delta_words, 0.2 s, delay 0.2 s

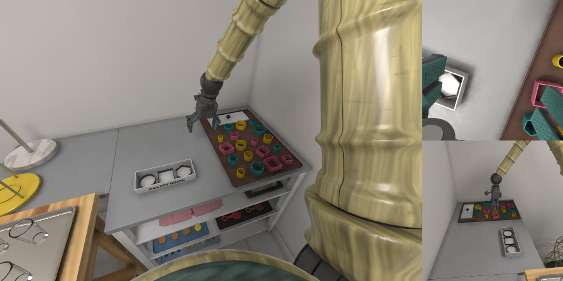R -43 465 624, -19 98 4, 92 17 35, 112. Base. Head -24 41. Camera 1479, 0 66 75, 100 0 0

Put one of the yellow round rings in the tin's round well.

R right 59 up 12 away 4 tipnear 3 cw 1 tipright 9 B500500500
